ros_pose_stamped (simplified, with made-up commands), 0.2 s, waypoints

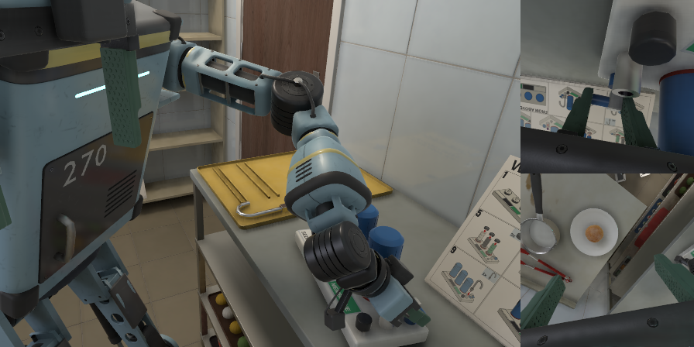R 320 -290 431, 0 0 -100, 0 100 0, 110. L 624 46 72, 64 38 -67, -51 86 0, 35. Base. Camera 500 -466 536, -25 86 -44, 95 30 4
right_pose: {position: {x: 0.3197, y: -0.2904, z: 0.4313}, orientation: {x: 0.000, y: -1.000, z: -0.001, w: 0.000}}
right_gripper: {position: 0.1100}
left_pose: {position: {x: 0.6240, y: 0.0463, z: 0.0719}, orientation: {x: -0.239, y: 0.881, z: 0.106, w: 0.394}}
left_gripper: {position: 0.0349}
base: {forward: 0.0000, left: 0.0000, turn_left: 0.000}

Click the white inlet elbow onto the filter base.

right_pose: {position: {x: 0.3198, y: -0.2904, z: 0.4312}, orientation: {x: 0.000, y: -1.000, z: -0.001, w: 0.000}}
left_pose: {position: {x: 0.6239, y: 0.0464, z: 0.0612}, orientation: {x: -0.239, y: 0.881, z: 0.107, w: 0.394}}
left_gripper: {position: 0.0259}
base: {forward: -0.0001, left: 0.0000, turn_left: 0.000}
